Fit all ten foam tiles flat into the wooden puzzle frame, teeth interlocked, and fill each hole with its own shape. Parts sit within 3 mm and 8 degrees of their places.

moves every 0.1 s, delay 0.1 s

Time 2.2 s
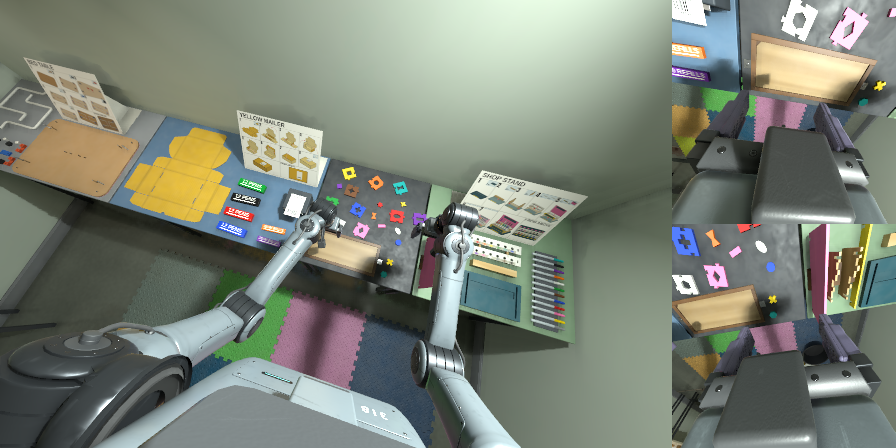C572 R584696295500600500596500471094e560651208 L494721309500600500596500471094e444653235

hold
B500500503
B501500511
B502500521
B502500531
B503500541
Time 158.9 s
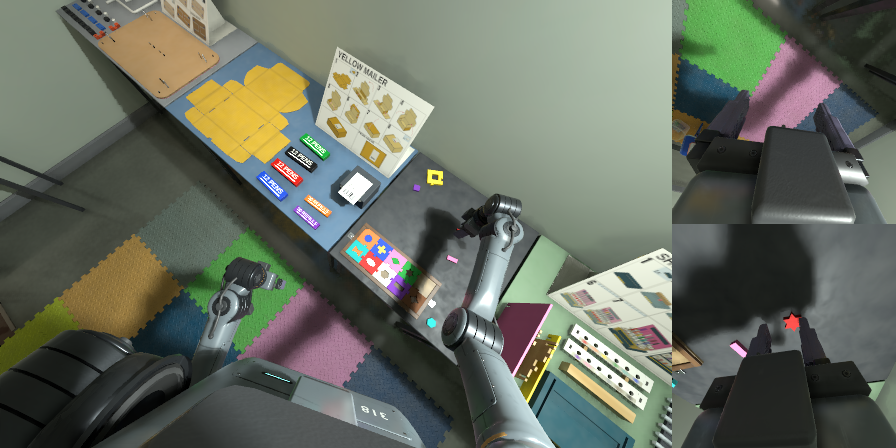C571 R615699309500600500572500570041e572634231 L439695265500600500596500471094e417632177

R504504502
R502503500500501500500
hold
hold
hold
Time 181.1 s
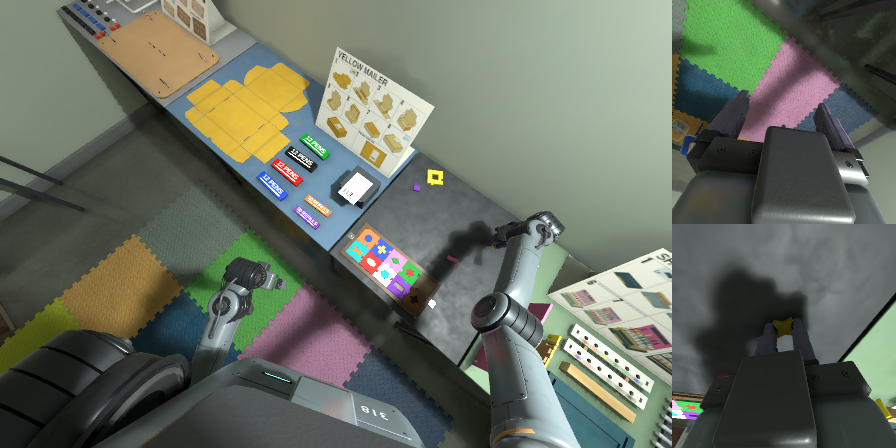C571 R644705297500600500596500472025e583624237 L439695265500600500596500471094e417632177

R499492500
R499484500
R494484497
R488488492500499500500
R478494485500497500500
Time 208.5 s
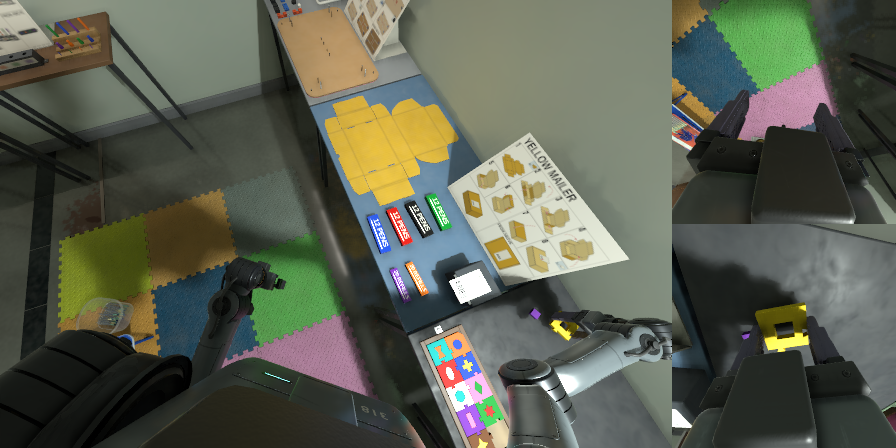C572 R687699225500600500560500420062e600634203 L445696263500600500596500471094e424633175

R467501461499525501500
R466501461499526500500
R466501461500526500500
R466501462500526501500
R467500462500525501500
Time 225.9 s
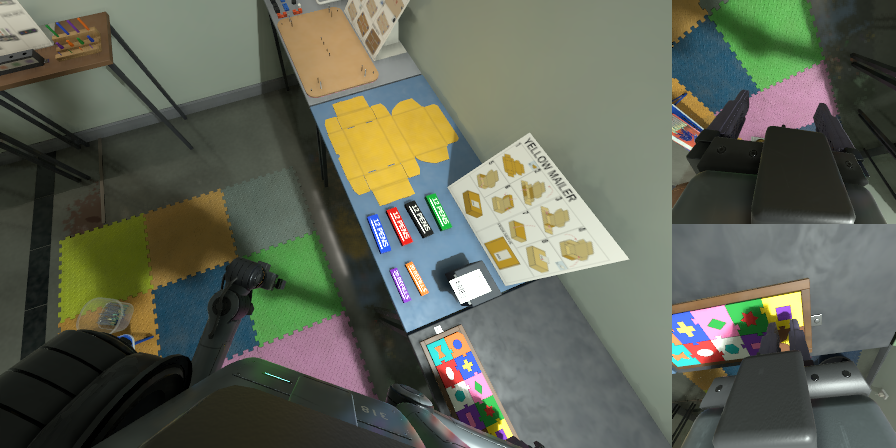C572 R624689152500600500535500406032e542649186 L446696263500600500596500471094e424633175

R501479499500500500540
R501482500500500501540
R500487500
R500493500
R500497500
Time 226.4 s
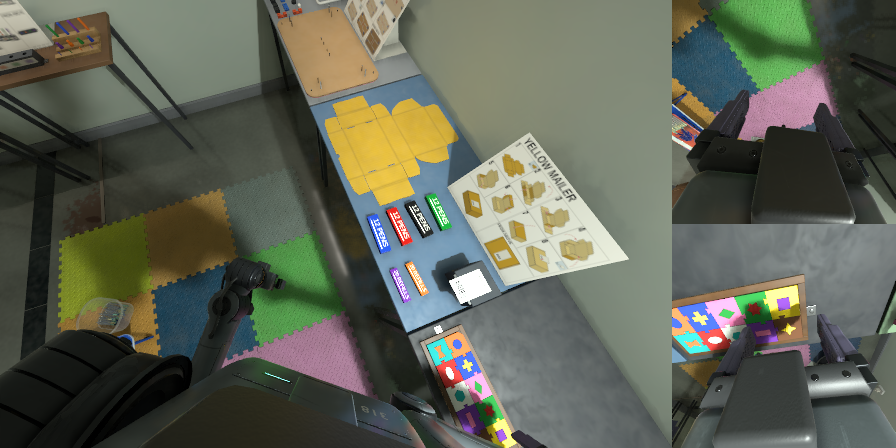C572 R624680152499600500535500406093e543649184 L446696263500600500596500471094e424633175

hold
hold
hold
hold
hold
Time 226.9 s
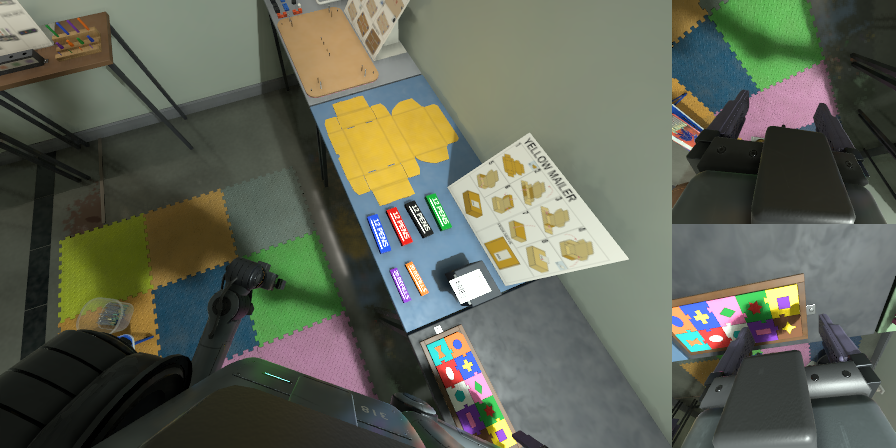C572 R624679152499600500535500406093e543649183 L446696263500600500596500471094e424633175

hold
hold
hold
hold
hold
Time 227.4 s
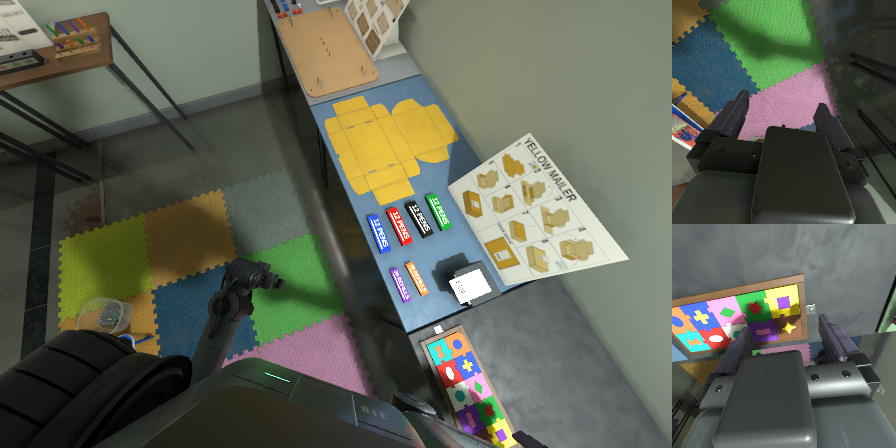C572 R624679152499600500535500406093e543649183 L446696263500600500596500471094e424633175

done
